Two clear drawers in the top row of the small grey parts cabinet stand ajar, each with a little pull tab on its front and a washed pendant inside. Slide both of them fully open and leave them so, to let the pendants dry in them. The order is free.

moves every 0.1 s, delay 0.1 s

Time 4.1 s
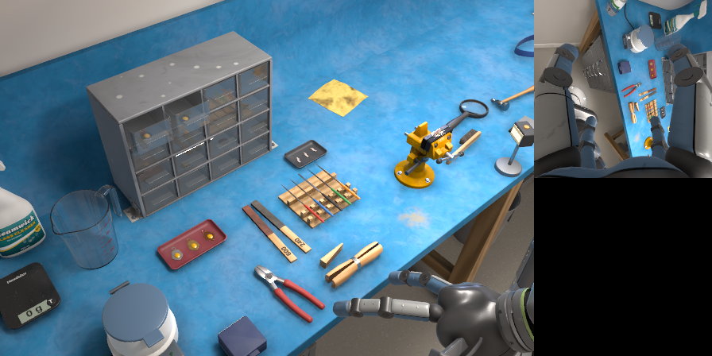C545 R537644325437573526526488596150t500414647i586500647m500586647r414500647e621635380

hold
R496501506500500501500t500506500i494500500m500494500r506500500
R491502514499501503500t500512500i489500500m500489500r511500500
R483504526498502506500t500511500i489500500m500489500r511500500
R476506536498504509500t500509499i490500499m500490499r510500499
R470508544498505511500t500506500i489500500m500489500r511500500
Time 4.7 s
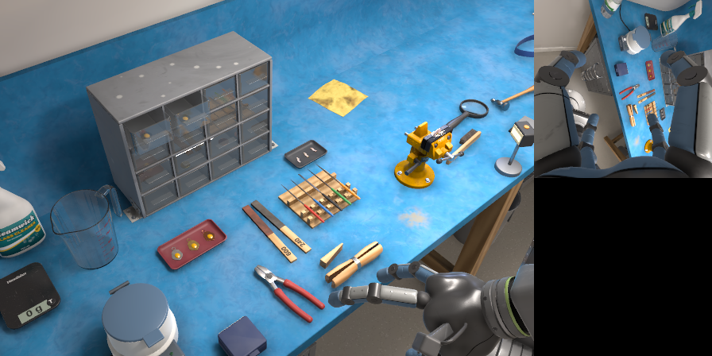C545 R533645331434571526528491596132t500426647i574500647m500574647r426500647e622637383

R467508547497505512500t500505500i489500500m500489500r511500500
R466508549496505513500t500505500i488500500m500488500r512500500
R466509549496505513500t500507500i489500500m500489500r511500500e513521516
R466509549496506513500t500508500i489500500m500489500r511500500e511518513
R465509549496507513500t500508500i488500500m500488500r512500500e510515509
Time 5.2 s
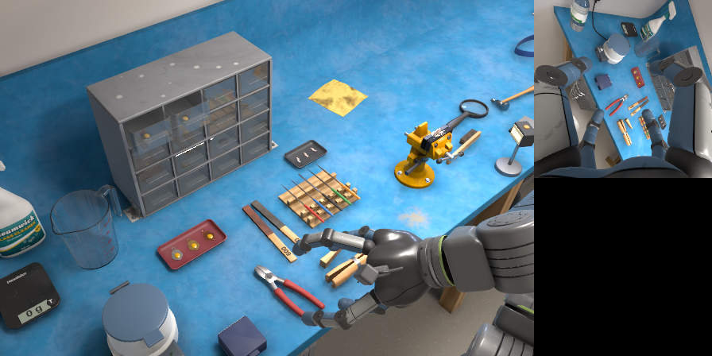C545 R518649352424559528536502593106t500436647i558500647m500558647r442500647e629646390

R465509549495507513500t500508500i488500500m500488500r512500500
R465510548495508513500t500509500i488500500m500488500r512500500
R465510548495508514500t500509500i488500500m500488500r512500500
R464510547495509514500t500511500i488500500m500488500r512500500e502499498
R464510548495509514500t500512500i487500500m500487500r513500500e497495497
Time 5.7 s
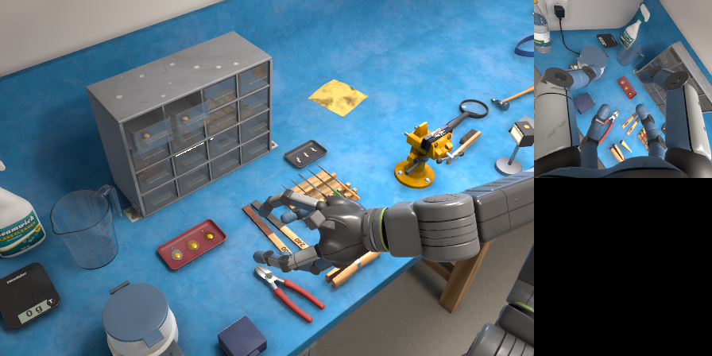C545 R502653375417545534545517588075t500449647i540500647m500540647r460500647e633650392

R463510547495509513500t500512500i487500500m500487500r513500500e492490496
R464510548495510514500t500512500i492500500m500492500r508500500e488486494
R463510548495511514500t500513500i494500500m500494500r506500500e482484495
R463511547494511514500t500513500i496500500m500496500r504500500e475484497
R463511546494512514500t500504498i491500497m500491497r509500497e468486502
